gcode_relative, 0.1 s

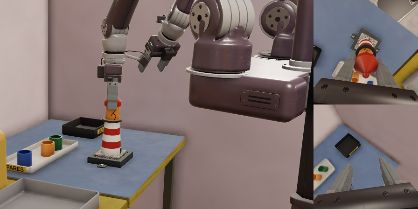R 488 -208 268, 59 -26 -76, -40 -92 0, 65. L 483 -1 176, 1 0 -100, -60 80 -1, 50. Base. Camera -335 1033 467, 53 -82 -21, -84 -55 5

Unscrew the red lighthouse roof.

T2 G91 G1 X0.0 Y0.0 Z0.0 A-0.1 B0.0 C11.6 S40.0
